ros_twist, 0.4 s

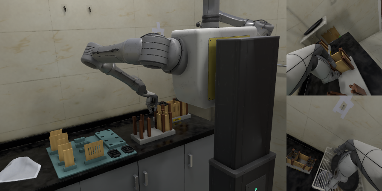R 633 -482 531, 0 0 -100, 99 -14 0, 104, tips 9 -10 133, 25 112 135, 7 113 135, -11 113 131. L 586 -64 182, 1 -7 -100, -16 99 -7, 6, tips 16 -35 134, 17 -67 135, 7 -46 80, -11 -43 71. Base. Camera -608 692 647, 84 -48 -25, -51 -86 -5

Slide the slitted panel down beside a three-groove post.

right_twist: {linear: {x: -0.001, y: 0.002, z: 0.001}, angular: {x: 0.00, y: 0.00, z: 0.00}}
right_gripper: {position: 0.104}
right_thumb: {thumb_x: 0.000, thumb_y: 0.000, thumb_z: 0.000}
right_index: {index_x: 0.000, index_y: 0.000, index_z: 0.000}
right_middle: {middle_x: 0.000, middle_y: 0.000, middle_z: 0.000}
right_ring: {ring_x: 0.000, ring_y: 0.000, ring_z: 0.000}
left_twist: {linear: {x: -0.050, y: 0.257, z: 0.003}, angular: {x: 0.04, y: 0.01, z: 0.82}}
left_gripper: {position: 0.006}
left_thumb: {thumb_x: 0.000, thumb_y: 0.000, thumb_z: 0.000}
left_index: {index_x: 0.000, index_y: 0.000, index_z: 0.000}
left_middle: {middle_x: -0.002, middle_y: -0.002, middle_z: 0.001}
left_ring: {ring_x: 0.000, ring_y: 0.000, ring_z: 0.000}
cmd_vel: {linear: {x: 0.000, y: 0.000}, angular: {z: 0.000}}
